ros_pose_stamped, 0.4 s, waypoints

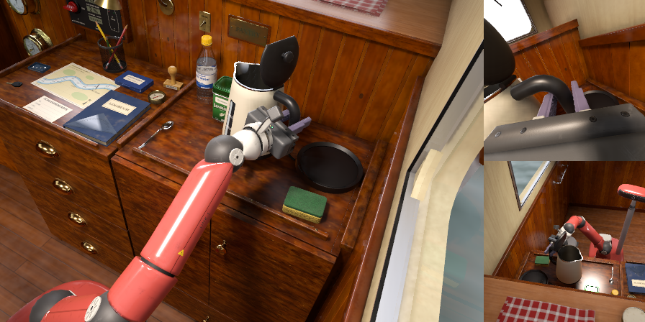R 568 -372 1062, 93 -35 -6, -36 -92 -14, 27. Camera -79 -517 1544, 66 28 -70, 46 -89 8
pose: {position: {x: 0.5682, y: -0.3717, z: 1.0618}, orientation: {x: 0.705, y: -0.179, z: 0.682, w: 0.077}}
gripper: {position: 0.0272}

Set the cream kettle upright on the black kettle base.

pose: {position: {x: 0.5633, y: -0.4876, z: 1.0601}, orientation: {x: 0.639, y: -0.358, z: 0.641, w: 0.227}}
gripper: {position: 0.0000}
